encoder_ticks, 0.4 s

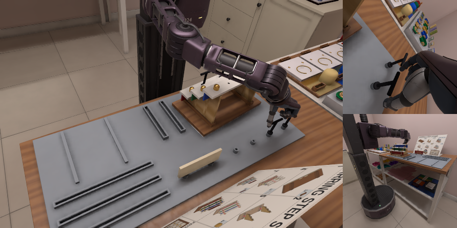R joints 85 17 -90 51 116 -56 -69, 634 -1 888, 23 2 -97, 1 100 2, 43, tips 13 2 104, 13 77 105, 5 37 63, -9 34 55, -18 32 50. Torso joints 595. Base. Camera 865 -580 1399, -57 40 -72, 51 86 8
3020,2241,1020,2632,3372,1410,1262,43,13,2,104,13,77,105,5,37,63,-9,34,55,-18,32,50,595,0,0,2048

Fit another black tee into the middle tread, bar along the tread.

3015,2239,1021,2629,3368,1415,1259,43,13,1,104,13,77,105,5,37,63,-9,34,55,-18,33,49,596,0,0,2048
